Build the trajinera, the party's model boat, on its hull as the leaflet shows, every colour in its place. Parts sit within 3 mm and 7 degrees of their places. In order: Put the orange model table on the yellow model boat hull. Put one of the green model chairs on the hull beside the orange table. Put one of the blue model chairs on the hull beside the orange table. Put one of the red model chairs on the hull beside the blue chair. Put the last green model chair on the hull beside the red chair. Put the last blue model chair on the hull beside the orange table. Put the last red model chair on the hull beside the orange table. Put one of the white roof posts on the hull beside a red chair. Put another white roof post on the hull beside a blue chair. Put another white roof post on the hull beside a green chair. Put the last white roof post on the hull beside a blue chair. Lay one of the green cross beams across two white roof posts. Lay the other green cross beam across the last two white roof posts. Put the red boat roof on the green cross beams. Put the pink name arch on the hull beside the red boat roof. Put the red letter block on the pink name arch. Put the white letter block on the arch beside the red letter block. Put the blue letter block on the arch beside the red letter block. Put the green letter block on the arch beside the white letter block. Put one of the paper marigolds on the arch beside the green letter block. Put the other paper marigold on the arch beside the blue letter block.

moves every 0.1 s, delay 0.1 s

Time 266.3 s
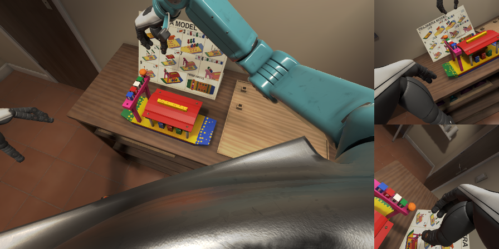C563 R479585363506599514412499548039t515520625i521574626m504574626e553571318 L395601295529596492472500404096t515512623i521394624m504394625e380575208 E483563

R557506486500492499500
R557506484499493500500
R556506482499494500500
R556506481500495500500
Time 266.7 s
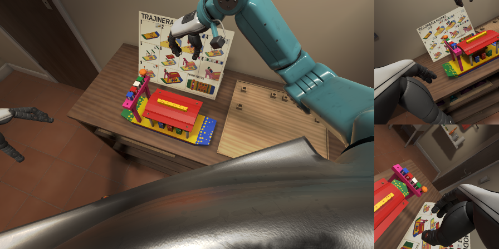C563 R502586357505599515407499537039t515520625i521574626m504574626e576575312 L395601295529596492472500404096t515512623i521394624m504394625e380575208 E483563

R555506480500495499500
R555506478499496499500
R554505477499497500500
R552505476e550483457
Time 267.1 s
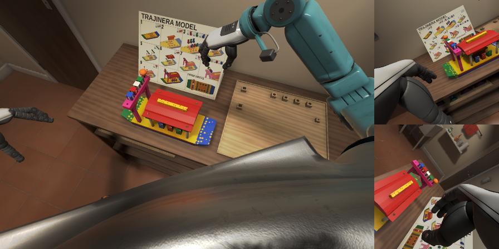C563 R525588348504599516405499531039t515520625i521574626m504574626e598574299 L395601295529596492472500404096t515512623i521394624m504394625e380575208 E483563

R549505476500499500500e544481455
R547504476e537481453
R544504476e526491452
R544504476e513506450
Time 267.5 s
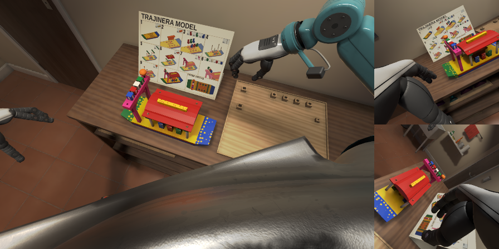C563 R546590338503599516404498529039t515520625i521574626m504574626e617566280 L395601295529595492472500404096t515512623i521394624m504394625e380575208 E483563

R546504473500501499500
R549504471500502499500
R550505468499504499500
R549505467499504500500
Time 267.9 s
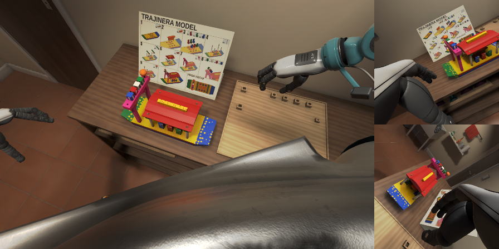C563 R565592327503598517404498529039t515520625i521574626m504574626e619572258 L395602295529595492472500404096t515512623i521394624m504394625e380575208 E483563

R548505466499504500500
R548506466499505499500
R547506465499506499500
R546506464499506500500
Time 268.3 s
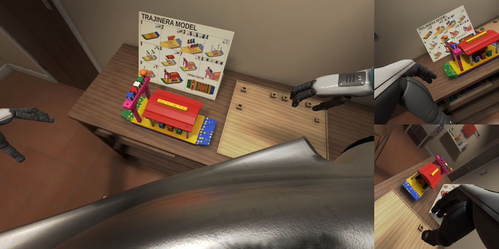C563 R585593313504598517406498535039t515520625i521574626m504574626e614576236 L395601295529596492472500404096t515512623i521394624m504394625e380575208 E483563

R546509464499506500500
R544514465499506500500
R541520466499506500500
R539526468500506500500
